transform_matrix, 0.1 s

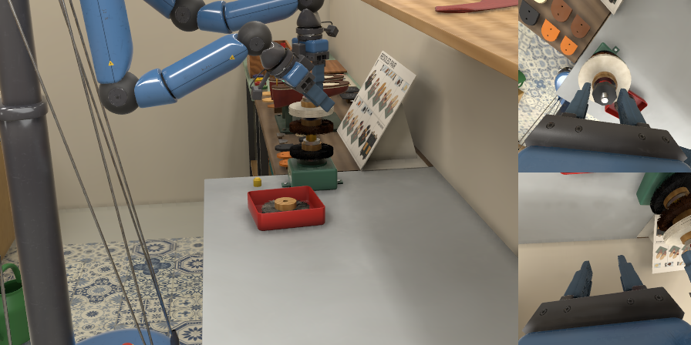R 550 -297 277, 71 3 -71, -3 100 0, 48. L 598 -86 267, 0 0 -100, 30 -95 0, 50. Base. Camera -56 -1913 682, 25 91 -32, 96 -28 -4
right matrix: -0.707 -0.035 0.706 0.550 -0.023 0.999 0.026 -0.297 -0.707 0.002 -0.707 0.277; gripper: 0.048
left matrix: 0.954 0.301 0.000 0.598 0.301 -0.954 -0.001 -0.086 0.000 0.001 -1.000 0.267; gripper: 0.050
base: 0.000 0.000 0.000

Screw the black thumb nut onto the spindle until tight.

right matrix: -0.706 -0.034 0.707 0.550 -0.022 0.999 0.026 -0.297 -0.708 0.003 -0.706 0.277
left matrix: 0.719 0.695 0.000 0.598 0.695 -0.719 0.000 -0.086 0.000 0.000 -1.000 0.267
